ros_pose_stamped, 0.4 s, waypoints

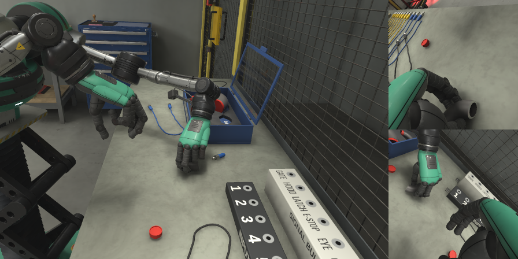R 462 -164 195, 1 1 -100, 90 43 1, 38, tips 15 20 125, 24 73 125, 7 73 125, -10 41 65, -22 39 59. L 581 12 19, 0 0 -100, 18 98 1, 19, tips 15 -31 124, 24 -64 125, 6 -64 125, -10 -40 60, -21 -39 54. Base. Camera 684 -641 462, -12 89 -45, 99 16 5
right_pose: {position: {x: 0.4618, y: -0.1642, z: 0.1950}, orientation: {x: 0.532, y: 0.847, z: 0.005, w: 0.001}}
right_gripper: {position: 0.0381}
right_thumb: {thumb_x: 0.0150, thumb_y: 0.0202, thumb_z: 0.1245}
right_index: {index_x: 0.0237, index_y: 0.0731, index_z: 0.1253}
right_middle: {middle_x: 0.0068, middle_y: 0.0735, middle_z: 0.1249}
right_ring: {ring_x: -0.0096, ring_y: 0.0407, ring_z: 0.0655}
right_little: {little_x: -0.0216, little_y: 0.0392, little_z: 0.0592}
left_pose: {position: {x: 0.5808, y: 0.0123, z: 0.0187}, orientation: {x: 0.091, y: 0.996, z: 0.002, w: 0.002}}
left_gripper: {position: 0.0186}
left_thumb: {thumb_x: 0.0153, thumb_y: -0.0308, thumb_z: 0.1240}
left_index: {index_x: 0.0241, index_y: -0.0644, index_z: 0.1251}
left_middle: {middle_x: 0.0057, middle_y: -0.0643, middle_z: 0.1250}
left_ring: {ring_x: -0.0098, ring_y: -0.0399, ring_z: 0.0596}
left_little: {little_x: -0.0210, little_y: -0.0393, little_z: 0.0544}
base: {forward: 0.0000, left: 0.0000, turn_left: 0.000}

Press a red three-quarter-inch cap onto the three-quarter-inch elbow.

right_pose: {position: {x: 0.4666, y: -0.1678, z: 0.1907}, orientation: {x: 0.540, y: 0.842, z: 0.004, w: 0.001}}
right_gripper: {position: 0.0368}
right_thumb: {thumb_x: 0.0151, thumb_y: 0.0206, thumb_z: 0.1245}
right_middle: {middle_x: 0.0058, middle_y: 0.0725, middle_z: 0.1249}
right_ring: {ring_x: -0.0096, ring_y: 0.0407, ring_z: 0.0656}
right_little: {little_x: -0.0211, little_y: 0.0391, little_z: 0.0587}
left_pose: {position: {x: 0.5810, y: 0.0123, z: 0.0248}, orientation: {x: 0.091, y: 0.996, z: 0.002, w: 0.002}}
left_gripper: {position: 0.0039}
left_thumb: {thumb_x: 0.0191, thumb_y: -0.0622, thumb_z: 0.1104}
left_index: {index_x: 0.0214, index_y: -0.0483, index_z: 0.1197}
left_middle: {middle_x: 0.0056, middle_y: -0.0492, middle_z: 0.1182}
left_ring: {ring_x: -0.0097, ring_y: -0.0411, ring_z: 0.0571}
left_little: {little_x: -0.0211, little_y: -0.0403, little_z: 0.0521}
base: {forward: 0.0000, left: -0.0002, turn_left: -0.001}
